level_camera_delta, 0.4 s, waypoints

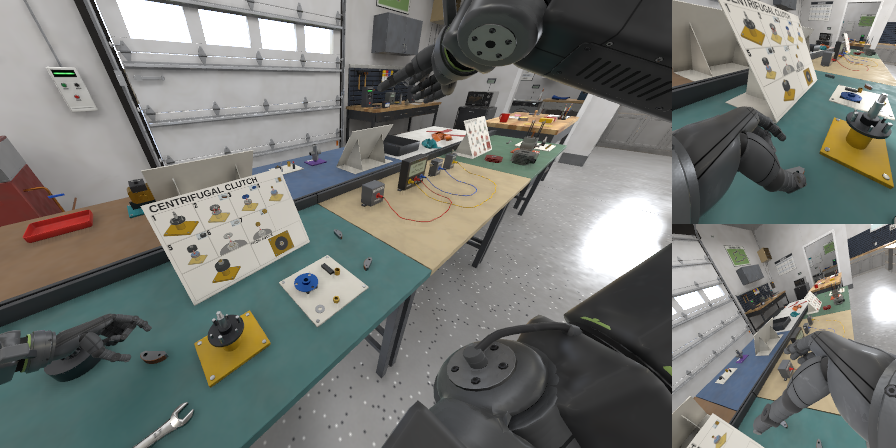R 112 10 456, -62 44 64, 71 -3 70, 81, tips 13 -10 103, 18 89 104, 3 90 105, -11 90 102, -24 88 86. L -426 471 263, 70 71 3, 3 2 -100, 32, tips 13 -8 105, 13 -71 105, 5 -36 63, -8 -34 55, -18 -33 50. Base. Camera 544, 0 55 84, 100 0 0

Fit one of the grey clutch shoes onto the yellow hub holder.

R500500499500500500500 L498518500499504502500t500500500i500500500m500500500r500500500l500500500 B500500500
